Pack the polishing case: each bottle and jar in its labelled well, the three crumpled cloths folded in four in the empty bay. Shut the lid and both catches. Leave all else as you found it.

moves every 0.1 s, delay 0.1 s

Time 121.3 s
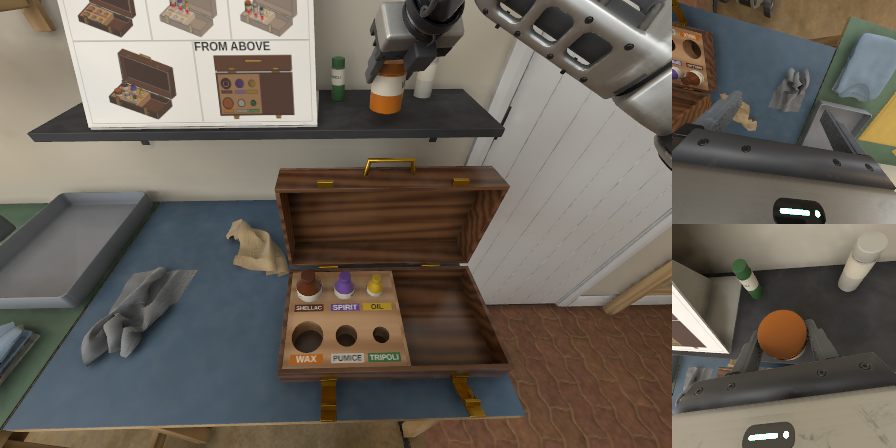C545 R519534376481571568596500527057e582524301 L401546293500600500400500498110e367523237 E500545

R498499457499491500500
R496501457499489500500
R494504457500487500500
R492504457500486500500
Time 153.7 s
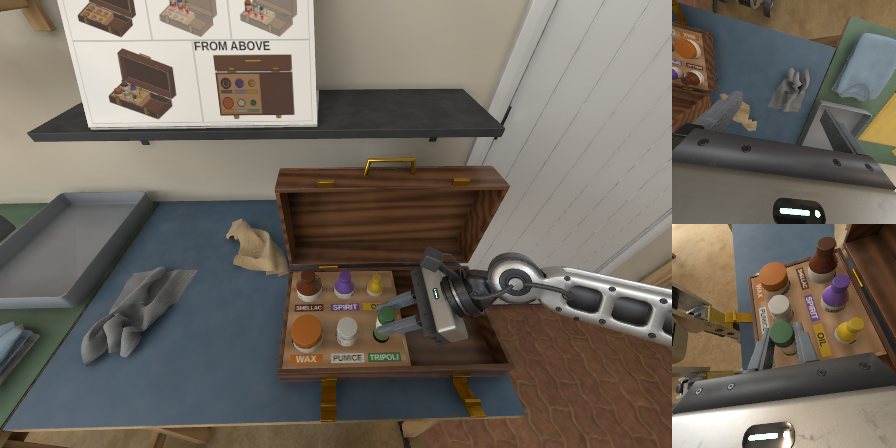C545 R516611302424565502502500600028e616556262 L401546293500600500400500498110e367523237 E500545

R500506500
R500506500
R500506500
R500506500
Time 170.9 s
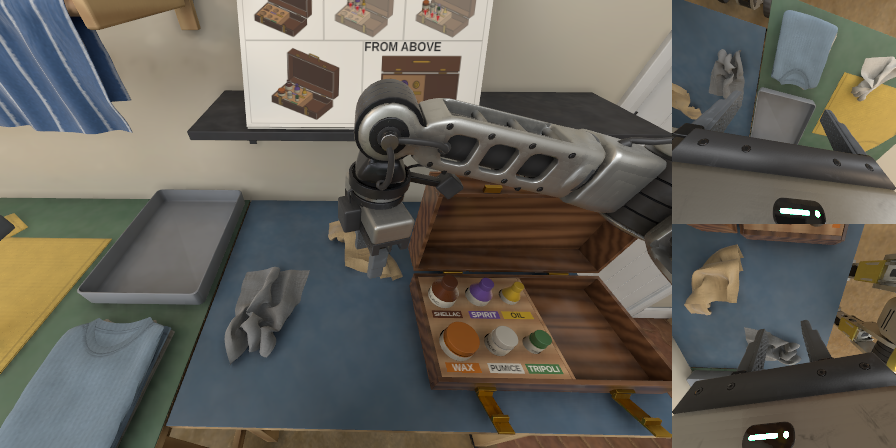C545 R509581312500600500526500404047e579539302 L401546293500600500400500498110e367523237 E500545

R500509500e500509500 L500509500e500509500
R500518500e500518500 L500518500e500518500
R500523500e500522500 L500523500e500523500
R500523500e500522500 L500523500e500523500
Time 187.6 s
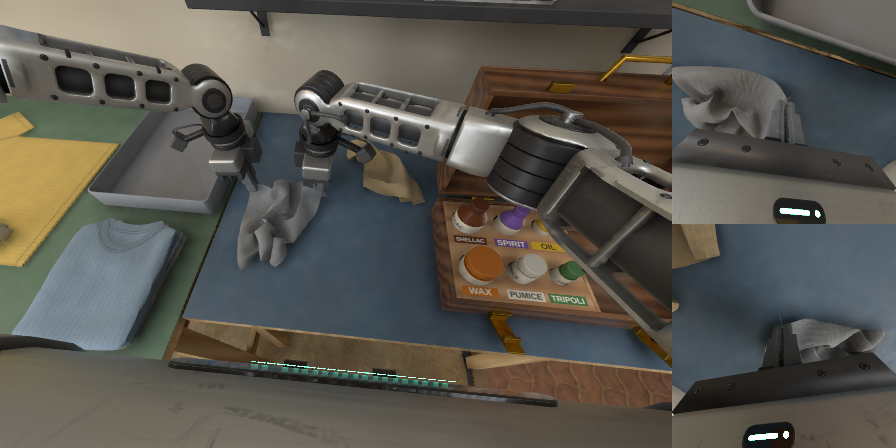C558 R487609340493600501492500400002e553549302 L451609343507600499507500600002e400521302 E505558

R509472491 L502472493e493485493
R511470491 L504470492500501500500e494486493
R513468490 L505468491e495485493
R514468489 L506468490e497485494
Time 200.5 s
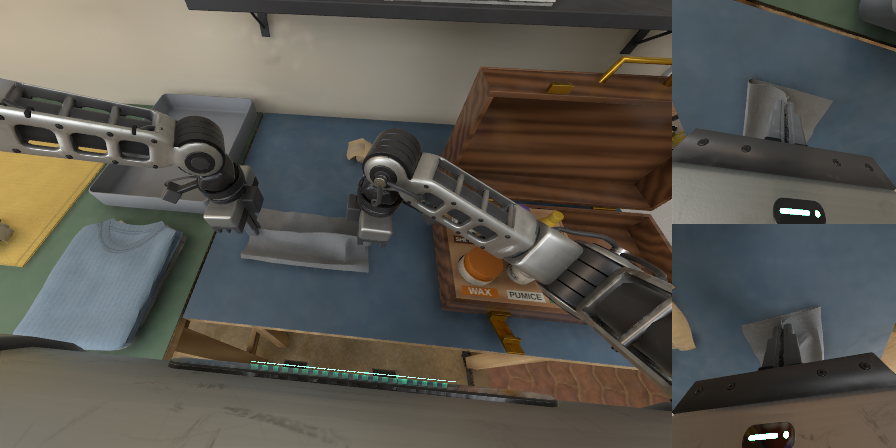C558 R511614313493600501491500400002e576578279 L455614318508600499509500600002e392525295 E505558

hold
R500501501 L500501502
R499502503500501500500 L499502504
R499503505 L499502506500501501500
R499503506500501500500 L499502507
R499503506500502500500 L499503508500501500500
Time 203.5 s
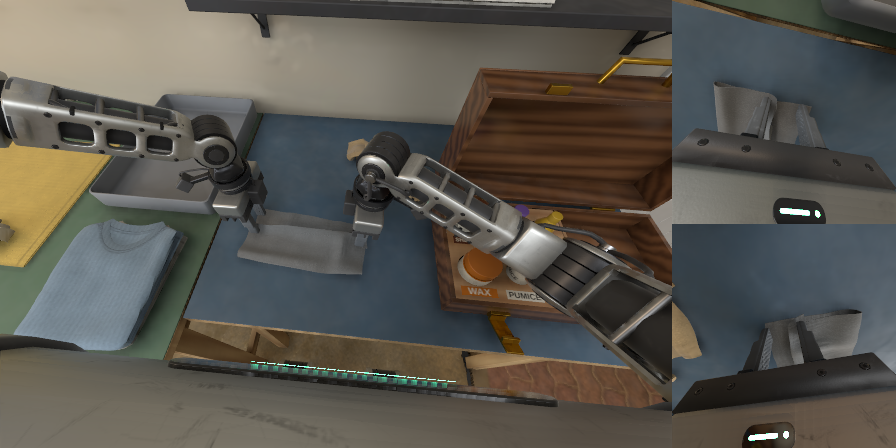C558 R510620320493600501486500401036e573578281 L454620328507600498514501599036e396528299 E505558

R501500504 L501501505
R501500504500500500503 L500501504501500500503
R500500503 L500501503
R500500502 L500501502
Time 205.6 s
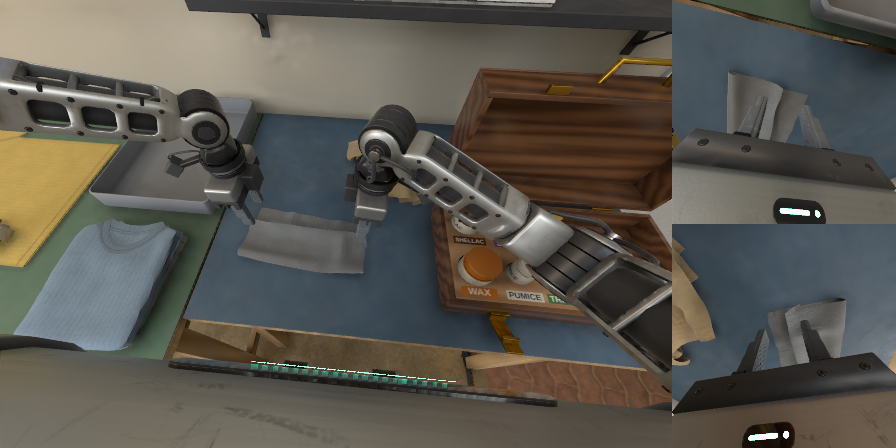C558 R510610321493600501487500401046e573575284 L454611328507600499514500599046e394524297 E505558

R499502498500501500497 L500502499500500500497
R499505496 L500505497500501500500
R498507494500501500495 L500507495500502500495
R498508493500502500491 L501508495500502500491
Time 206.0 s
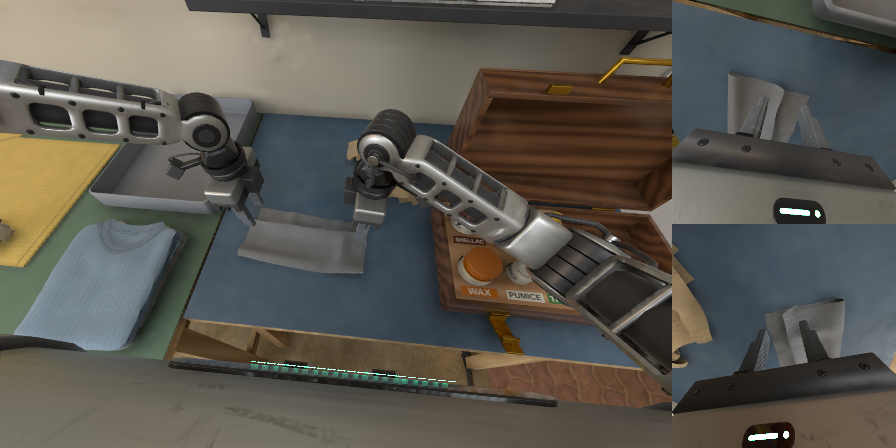C558 R509612319493600501486500401038e573576283 L454612327507600499515500599038e394525297 E505558

R498509493500502500500 L501509495
R499510495500502500500 L500510496500501500500
R499510497 L500510498e502501502
R500511499 L500510499
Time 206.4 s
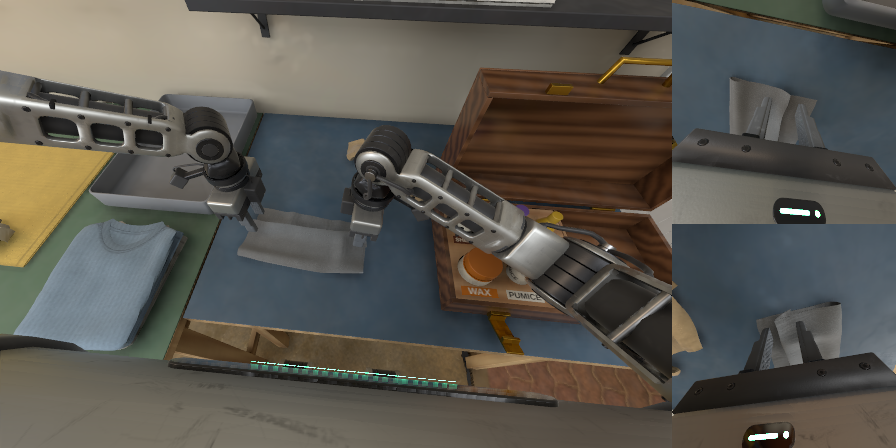C558 R508616317493600501483500401034e573578281 L454616325507600499517500599034e394527298 E505558

R500510500 L500509500
R500507500 L500507500
L500504500
hold
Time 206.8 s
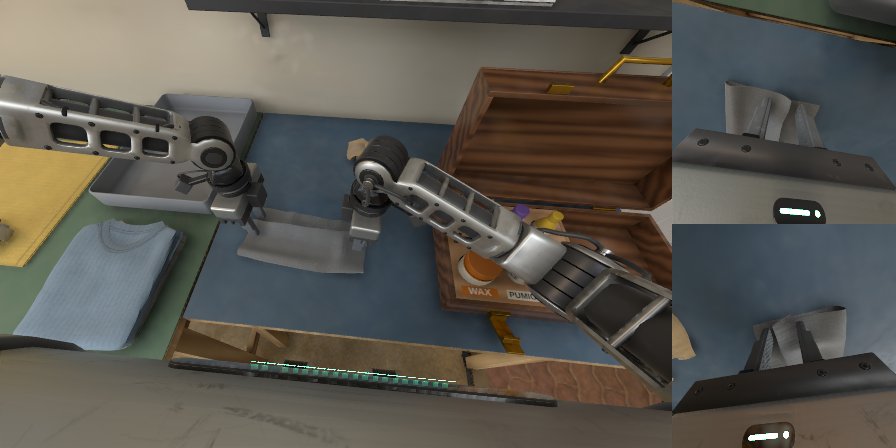C558 R508619317493600501483500401034e573579280 L454619325507600499517500599034e395527298 E505558

L500500500
hold
R500500500500500500497 L500500500500501500497
hold
R500500501500500500495 L500500500500500500495
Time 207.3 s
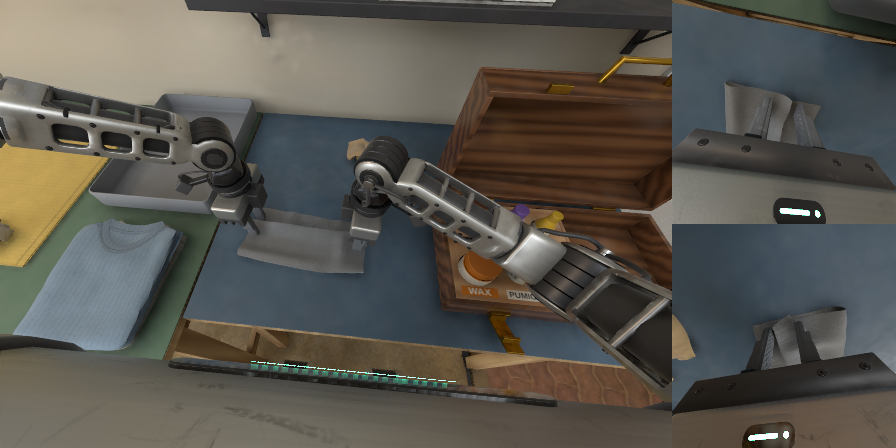C558 R508619317493600501483500401031e573579279 L454619325507600499518500598031e395528299 E505558

hold
R500500501500500500494 L500499501500500500494
R500500501
R500499502500500500495 L500500501500500500495
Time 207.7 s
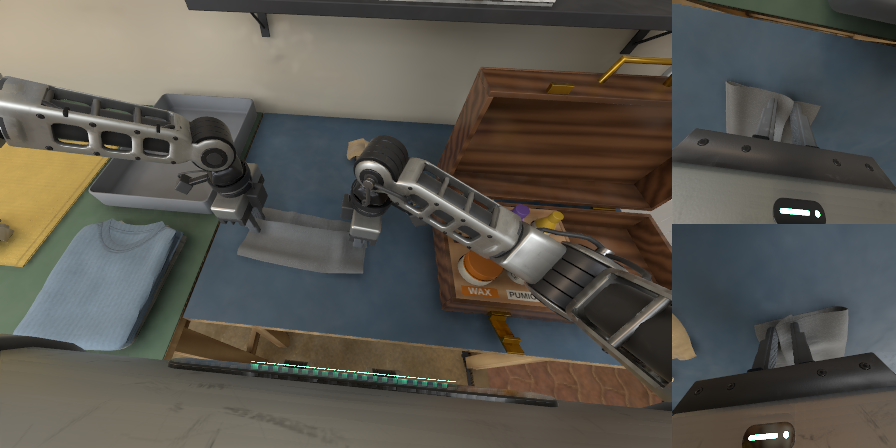C558 R509619317493600501483500401020e573579280 L454619325507600499517500598020e395528299 E505558

L500500501
R500500501
hold
hold
R500500500500500500497 L500500500500500500496
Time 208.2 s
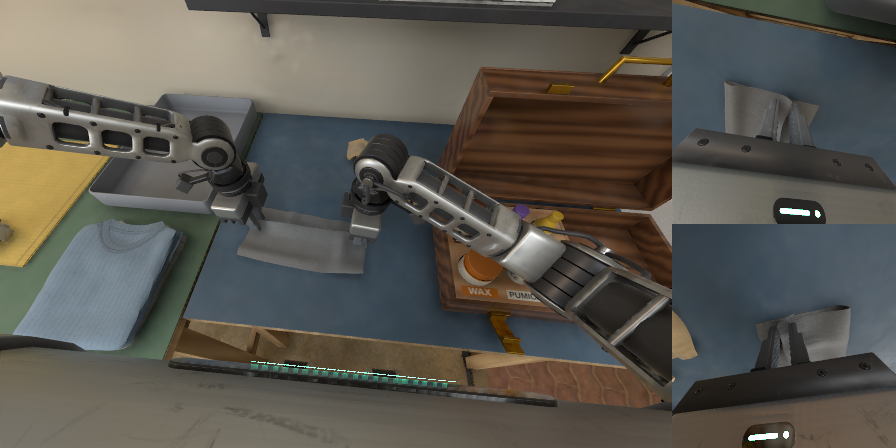C558 R508619318493600501483500401015e573579280 L454619326507600499517500598015e395528299 E505558

hold
R500500501
hold
hold
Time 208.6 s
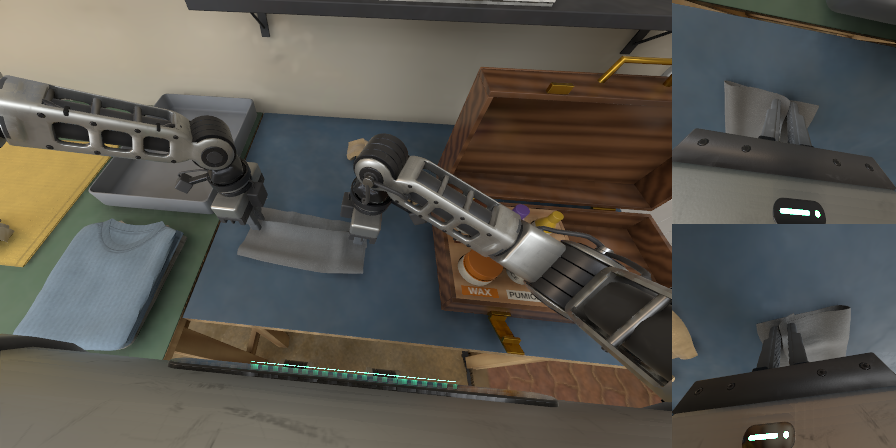C558 R509619318493600501483500401012e572579280 L454619326507600499517500598011e395528299 E505558

hold
R500500500500500500494 L500500500500500500494
R500500500500500500494 L500500500500500500494
R500500500500500500494
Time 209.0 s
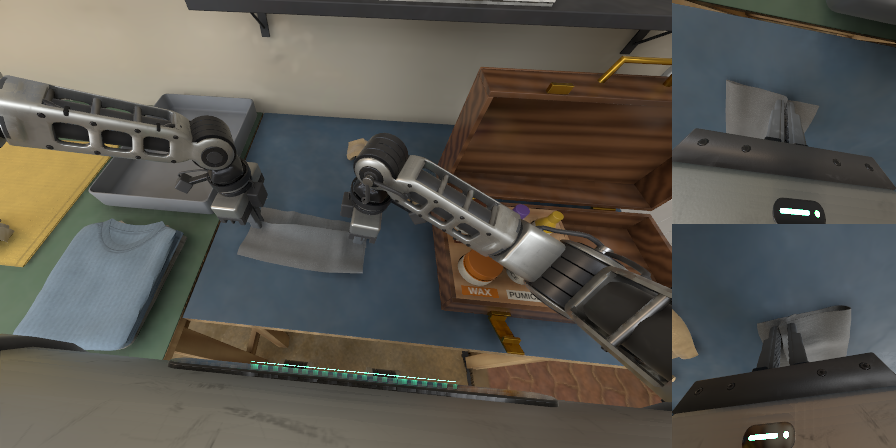C558 R508619318493600501483500401002e572578280 L454619326507600499517500598002e395528299 E505558

R500500500500500500495
hold
hold
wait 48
R500498499 L500497500
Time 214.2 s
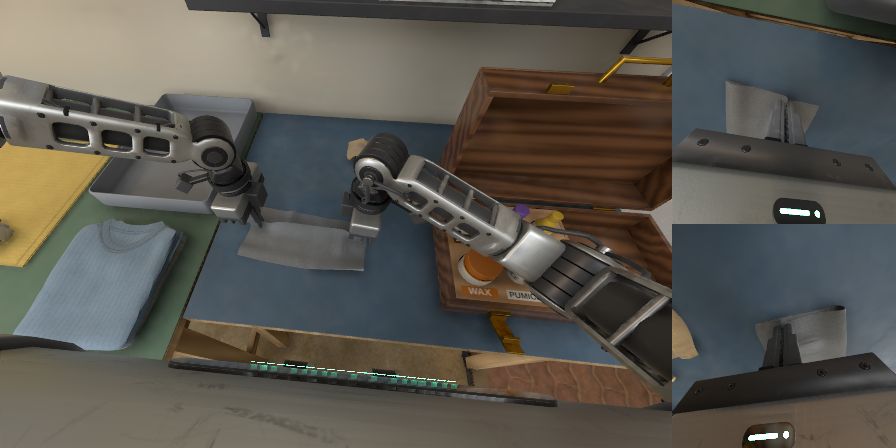C558 R508619318493600501483500401002e572578280 L454619326507600499517500598002e395528299 E505558

R500495499 L500494500
R500491500 L500491500
R500488500 L500489500
R500487499 L500488500
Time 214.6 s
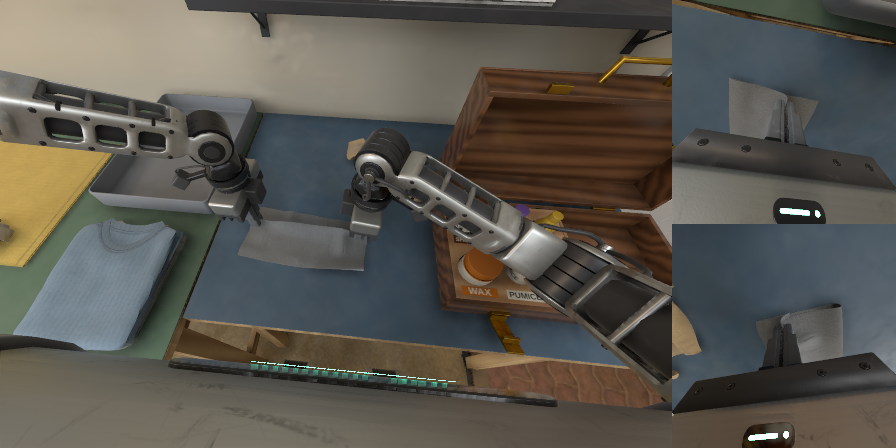C558 R508616318493600501483500401002e572578281 L454616326507600499517500598002e395527298 E505558

R501487498 L500487499
R500487499 L500487499
R500488500 L500488500
R500491499 L500491499
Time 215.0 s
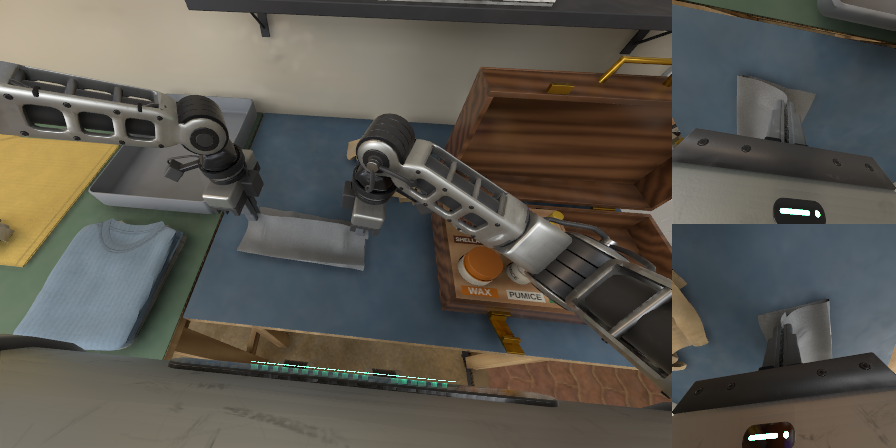C558 R509611317493600501483500401002e572577282 L454611326507600499517500598002e393524297 E505558

R501494499 L500493500
R500497500
R500499500
R500500500
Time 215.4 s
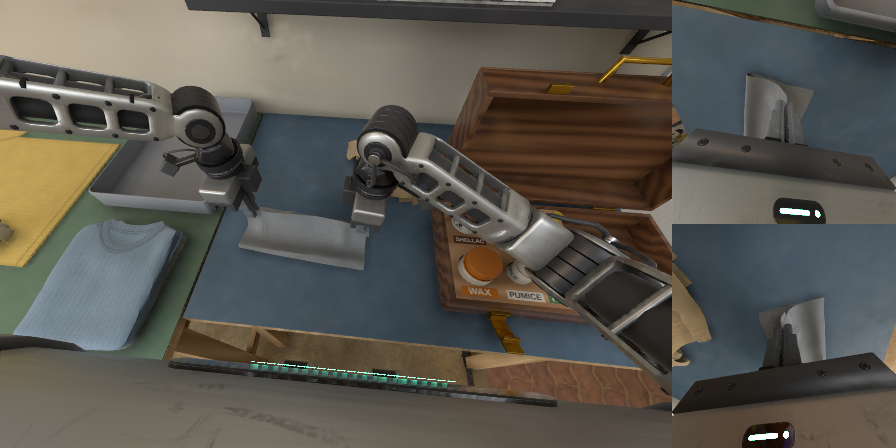C558 R509608317493600501483500401002e572576283 L454608325507600499517500598002e392523296 E505558

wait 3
R500501501 L501501501
R500502502 L501502503
R500504503500500501500 L500504505
R500505504 L500505507500500499500
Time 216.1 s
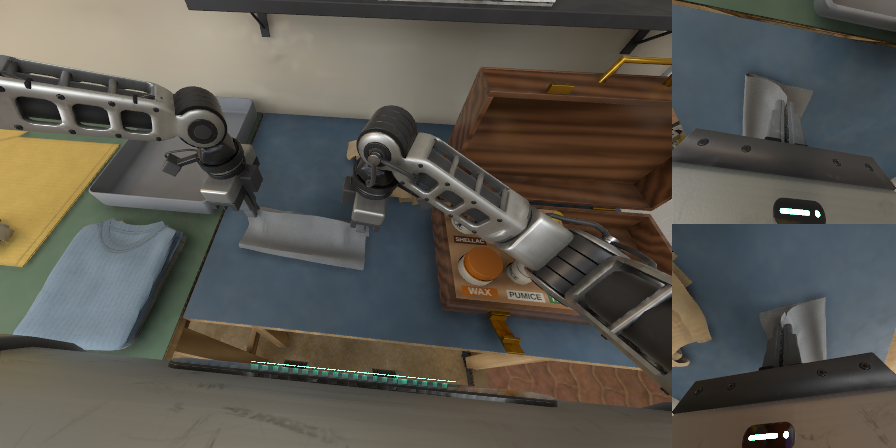C558 R509609318493600501483500401002e572576283 L454609326507600499517500598002e393523297 E505558

R500505504 L501505507
R500505504 L501505507
R500505504 L501505507
R500505504 L500505506
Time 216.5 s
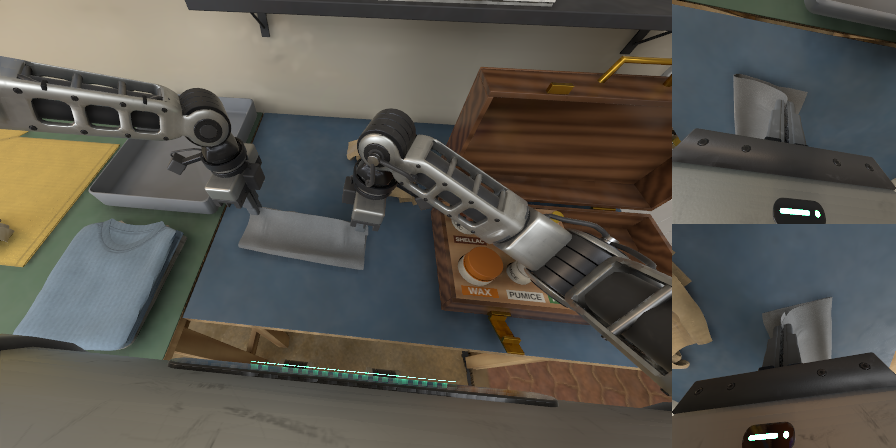C558 R509611319492600501483500402002e572576283 L455611329508600499517500598002e394525298 E505558

R500506502 L500506503e505500503
R500507499 L500507501
R500508497 L500507499
R499507496 L499507496
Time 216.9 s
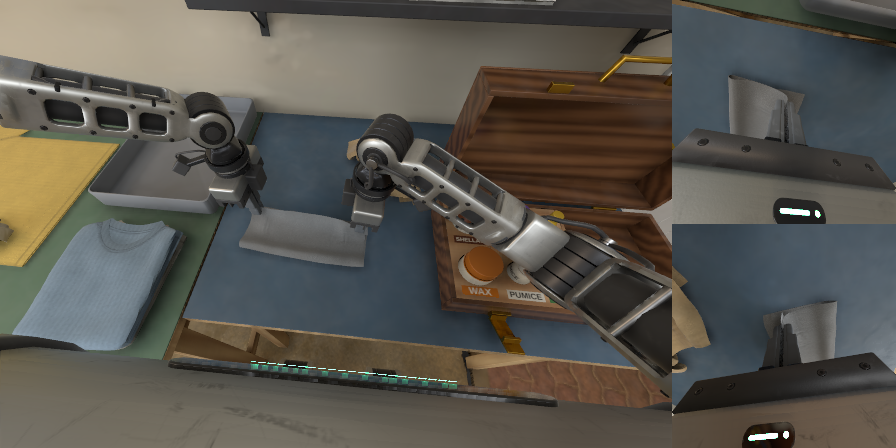C558 R509614320492600501483500401002e572576282 L455614331508600499517500598002e396525299 E505558

R499506495 L498506494
R499504493 L498505493
R498504492 L499505492
R498504492 L499504492
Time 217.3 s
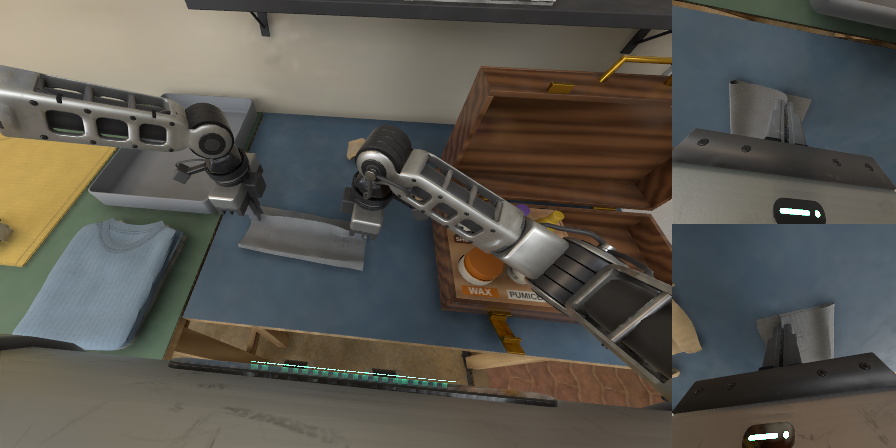C558 R508616317492600501483500402002e573578281 L454616328508600499517500598002e395526299 E505558

R499505492 L498504492
R499506493 L498504493
R499505495 L499504496
R500504498 L500503499
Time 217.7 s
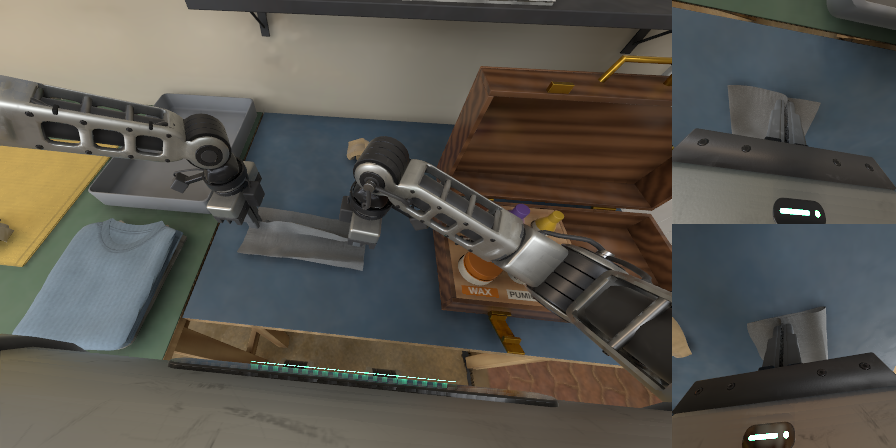C558 R508618314493600501483500401002e573579279 L454618325508600499517500598002e394527297 E505558

R501503503 L501502503
R501502507 L501501506
R501500509 L502501509
R502500509 L502501509
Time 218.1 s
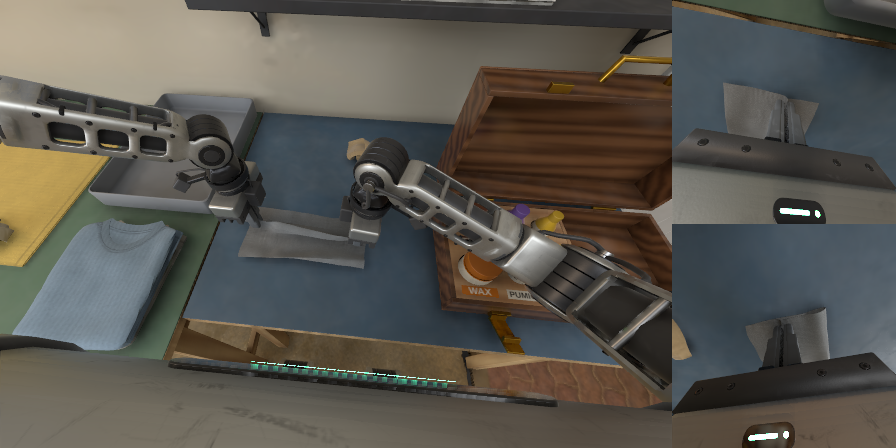C558 R508619316492600501483500401002e573579279 L454619327508600499517500598002e394528298 E505558

R502500509 L502500509
R502500509 L501500509
R501501507 L501500507
R501501505 L501500504
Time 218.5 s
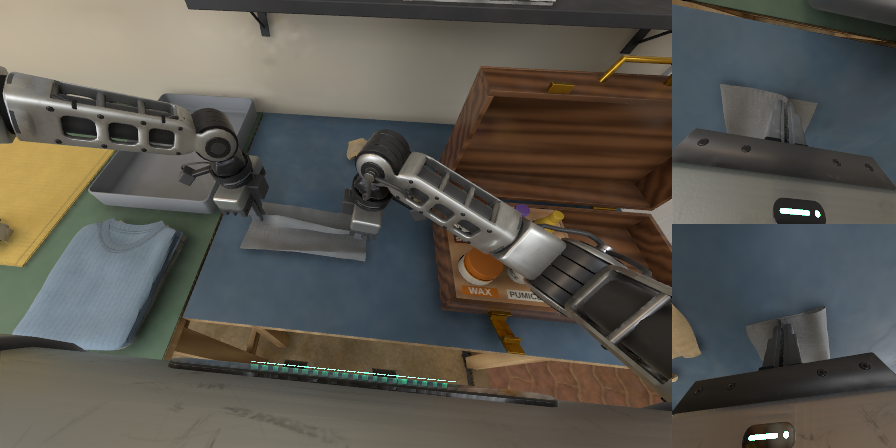C558 R509619320492600501483500401002e572578280 L455619330508600499517500598002e396528299 E505558

L501500502
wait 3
R500501500
L499501501
R500502500 L499501501500499501500
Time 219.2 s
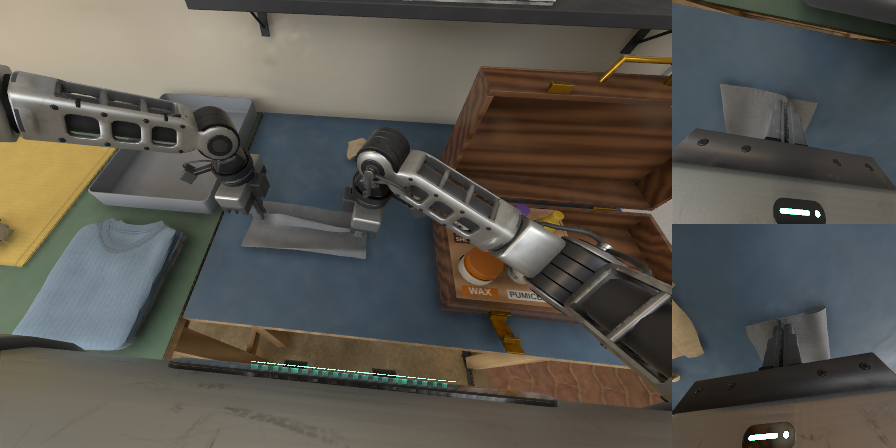C558 R509619320492600501483500401002e572578281 L455619331508600499517500598002e397528300 E505558

R500503500500500499500 L499502500
R500504500 L500502500
hold
hold
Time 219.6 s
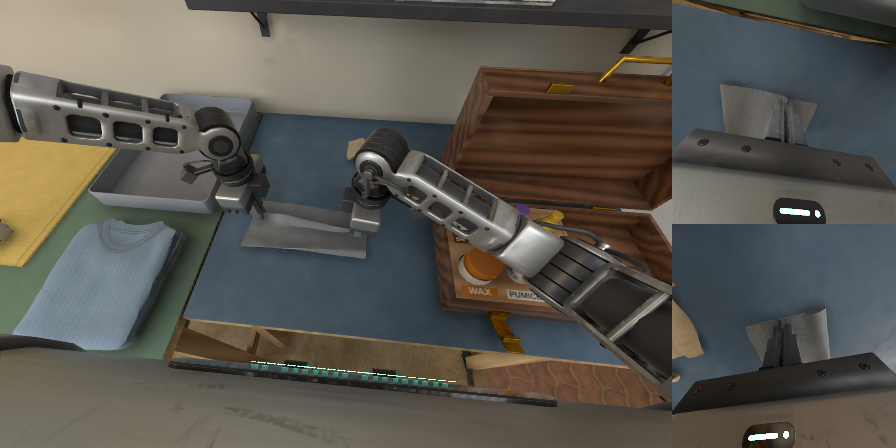C558 R509619321493600502483500401002e572578281 L455619331507600499517500599002e397528300 E505558

R501504500499500500510 L500503501500500500504
R501505501499500500507 L500503502500500500507
R500504502
R501503503500500500503 L500502502500500500504
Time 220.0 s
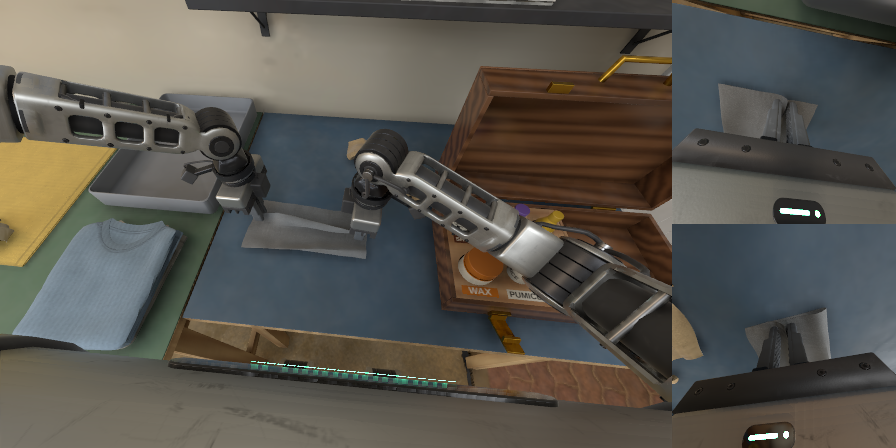C558 R509620321493600501483500401010e572578281 L455620332507600499517500599009e398529301 E505558

R501504503 L500503503
R501505503500500500510 L500503503500501500505
R501505503 L500503503
R501505504500500500506 L500503503499500500506
